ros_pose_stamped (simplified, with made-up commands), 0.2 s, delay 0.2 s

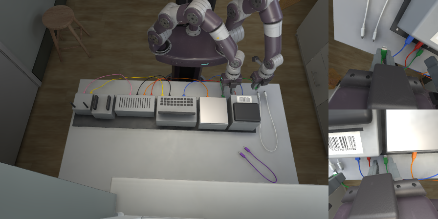R 330 186 85, 23 4 -97, 13 -99 -1, 31. L 286 338 82, 0 0 -100, 26 -96 0, 15. Base. Camera 914 -105 1139, -41 -4 -91, -5 100 -2
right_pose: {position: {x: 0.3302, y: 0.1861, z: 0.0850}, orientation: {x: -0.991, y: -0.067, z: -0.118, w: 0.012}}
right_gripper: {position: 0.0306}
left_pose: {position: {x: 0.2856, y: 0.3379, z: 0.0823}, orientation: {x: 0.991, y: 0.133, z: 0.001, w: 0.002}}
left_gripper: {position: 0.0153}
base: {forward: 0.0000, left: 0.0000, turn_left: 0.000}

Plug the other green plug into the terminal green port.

right_pose: {position: {x: 0.3138, y: 0.1801, z: 0.0342}, orientation: {x: -0.997, y: -0.047, z: -0.054, w: 0.005}}
left_pose: {position: {x: 0.2857, y: 0.3381, z: 0.0822}, orientation: {x: 0.991, y: 0.133, z: 0.001, w: 0.003}}
left_gripper: {position: 0.0065}
base: {forward: 0.0000, left: -0.0001, turn_left: 0.000}
